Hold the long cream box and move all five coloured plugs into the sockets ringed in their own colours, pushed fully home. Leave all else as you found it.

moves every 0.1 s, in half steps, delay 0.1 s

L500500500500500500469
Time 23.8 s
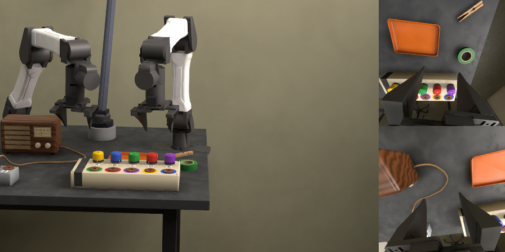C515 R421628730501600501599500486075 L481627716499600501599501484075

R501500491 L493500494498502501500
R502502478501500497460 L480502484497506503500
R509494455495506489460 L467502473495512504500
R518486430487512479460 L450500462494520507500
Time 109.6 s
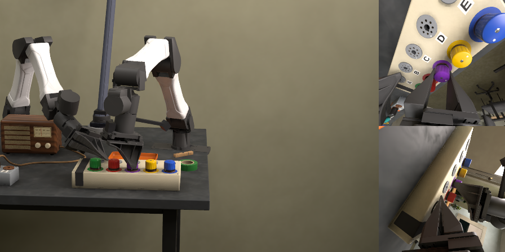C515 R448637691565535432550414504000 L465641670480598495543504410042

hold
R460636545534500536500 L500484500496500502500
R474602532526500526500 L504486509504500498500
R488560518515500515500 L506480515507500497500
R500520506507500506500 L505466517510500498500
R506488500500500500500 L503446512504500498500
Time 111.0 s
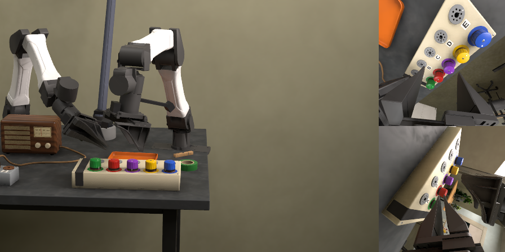C515 R446624693565534432550414504021 L468628679481598495543504410075

R450454547501498502540 L524472564494500502500
R452472542502498504526 L522474552493502503500
R462484533501498502500 L516478539
R471492525498498501500 L512482523
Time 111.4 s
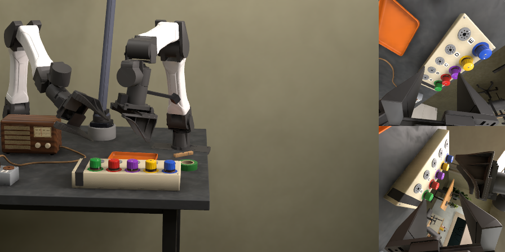C515 R440615698565532432549413506075 L472625690481598495543504410075

hold
hold
hold
hold
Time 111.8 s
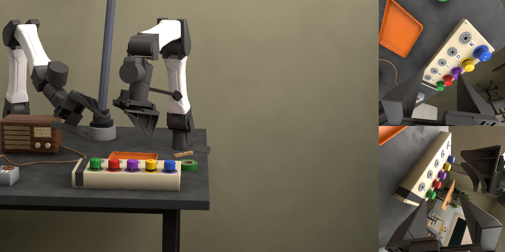C515 R438616700565533432550413505075 L472623692480598495543504410075

hold
R494488502497500499500
hold
hold
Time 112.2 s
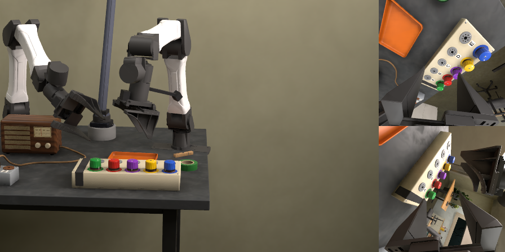C515 R438616700565533432550413505075 L472623692480598494543503410075

hold
hold
hold
hold
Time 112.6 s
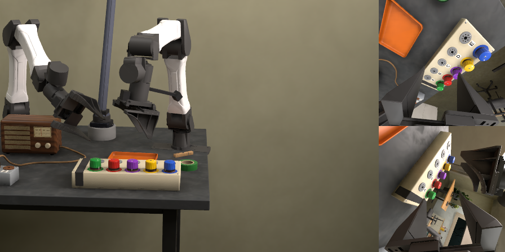C515 R438616700565533432550413505075 L472623692480598494543503410075

done
